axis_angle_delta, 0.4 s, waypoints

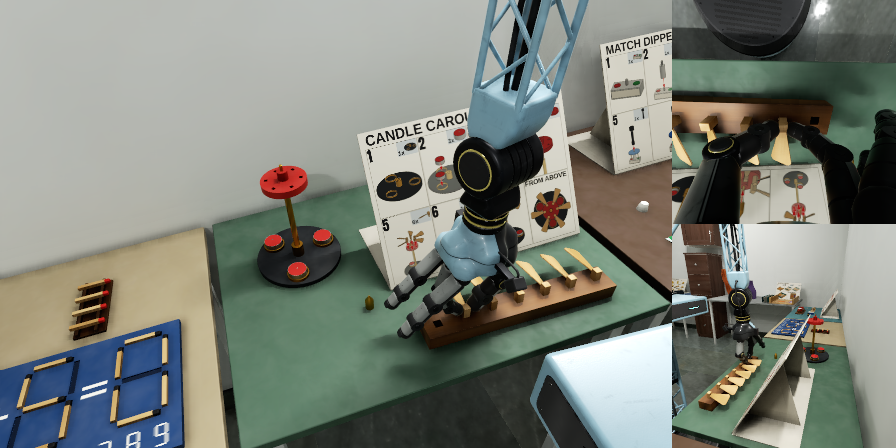R 427 167 59, 0 6 -100, -5 100 6, 7, tips 0 -18 175, 30 118 162, 0 13 178, -30 119 162. Camera -7 419 653, 76 -9 -64, -20 -97 -10

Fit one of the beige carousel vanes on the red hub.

position: 1.1 2.6 4.7; rotation: 0.01 -0.01 1.00 3.7; gripper: 0.0; thumb: 0.0 0.9 -0.3; index: 0.0 -1.3 0.8; middle: 0.0 -1.3 -0.6; ring: 0.0 -1.3 0.9
